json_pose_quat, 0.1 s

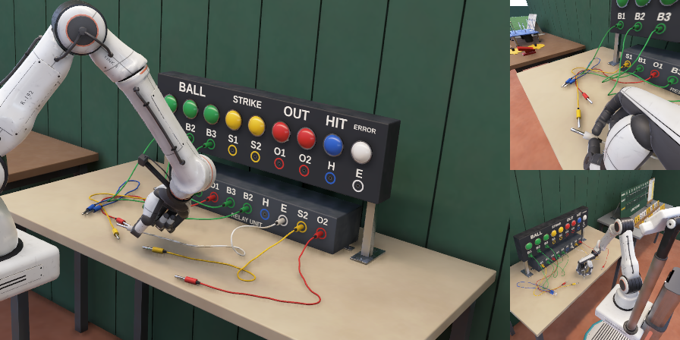R 461 -51 44, -36 44 -82, 85 53 -8, 0, tips 24 50 154, 26 77 157, 9 63 90, -14 59 80, -31 59 72. Base. Camera -699 -1235 755, 78 55 -30, 60 -80 7
{"arm": {"position": [0.461, -0.051, 0.044], "rotation": [0.276, -0.475, -0.829, -0.107], "gripper": 0.000, "thumb": [0.024, 0.050, 0.154], "index": [0.026, 0.077, 0.157], "middle": [0.009, 0.063, 0.090], "ring": [-0.014, 0.059, 0.080], "little": [-0.031, 0.059, 0.072]}, "base": [0.000, 0.000, 0.000]}

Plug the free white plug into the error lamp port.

{"arm": {"position": [0.461, -0.079, 0.073], "rotation": [0.326, -0.550, -0.765, -0.075], "thumb": [0.027, 0.061, 0.149], "index": [0.028, 0.067, 0.151], "middle": [0.009, 0.064, 0.088], "ring": [-0.015, 0.060, 0.079], "little": [-0.031, 0.060, 0.071]}}
